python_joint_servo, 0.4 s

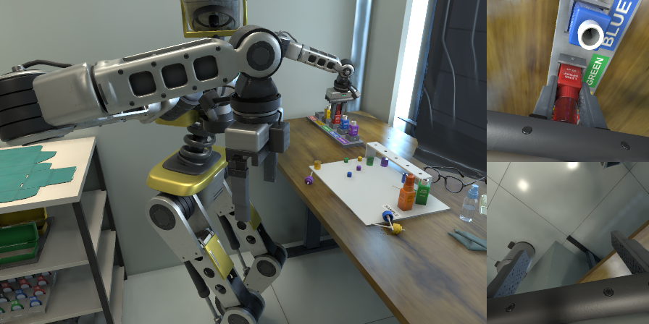R joints 33 101 -14 127 -71 99 -146, 282 -370 287, 0 0 -100, 0 100 0, 110. L joints 99 98 -120 77 -98 73 -71, 247 670 71, -12 16 -98, -80 -60 0, 27. Torso joints 384. Base. Camera 451 -810 569, -36 82 -44, 92 38 -3
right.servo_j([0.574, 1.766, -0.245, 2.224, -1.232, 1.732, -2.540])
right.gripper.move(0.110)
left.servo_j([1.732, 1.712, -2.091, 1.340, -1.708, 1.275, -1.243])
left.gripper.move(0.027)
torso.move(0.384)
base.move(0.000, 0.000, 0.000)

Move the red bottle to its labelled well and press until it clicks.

left.servo_j([1.743, 1.733, -2.032, 1.360, -1.732, 1.340, -1.251])
left.gripper.move(0.017)
